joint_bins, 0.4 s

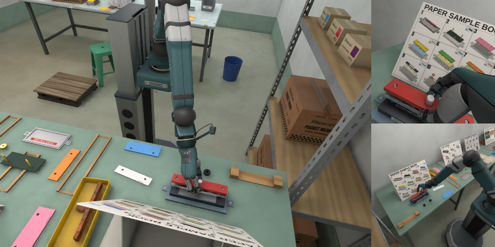R joints 65 38 109 -10 34, 349 -535 84, 39 -2 -92, -2 -100 1, 25, tips 15 25 124, 23 65 126, 6 66 125. Torso joints 667. Base. Camera 352 -946 740, -12 72 -68, 97 22 7

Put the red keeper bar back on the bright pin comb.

128 133 128 123 128 27 128 128 128 128 128 128 128 128 128 128 128 128 128
